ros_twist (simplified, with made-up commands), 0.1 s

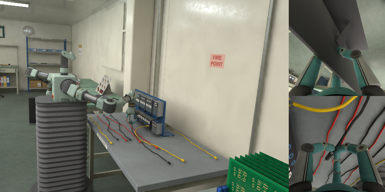R 522 -311 58, 1 3 -100, -98 22 0, 2, tips 0 -15 133, 6 4 132, -5 3 133. L -64 678 51, -2 25 -97, 3 -97 -25, 0, tips 0 7 146, 5 -6 146, -4 -6 145. Base. Camera -179 -2113 650, 40 90 -18, 91 -40 6

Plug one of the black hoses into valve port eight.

right_twist: {linear: {x: 0.005, y: -0.013, z: 0.012}, angular: {x: 0.04, y: 0.00, z: -0.68}}
right_gripper: {position: 0.000}
right_thumb: {thumb_x: 0.000, thumb_y: 0.000, thumb_z: 0.000}
right_index: {index_x: 0.000, index_y: 0.000, index_z: 0.000}
right_middle: {middle_x: 0.000, middle_y: 0.000, middle_z: 0.000}
left_twist: {linear: {x: 0.000, y: 0.000, z: 0.000}, angular: {x: 0.00, y: 0.00, z: 0.00}}
left_gripper: {position: 0.057}
left_thumb: {thumb_x: 0.000, thumb_y: 0.000, thumb_z: 0.000}
left_index: {index_x: 0.000, index_y: 0.000, index_z: 0.000}
left_middle: {middle_x: 0.000, middle_y: 0.000, middle_z: 0.000}
cmd_vel: {linear: {x: 0.000, y: 0.000}, angular: {z: 0.00}}
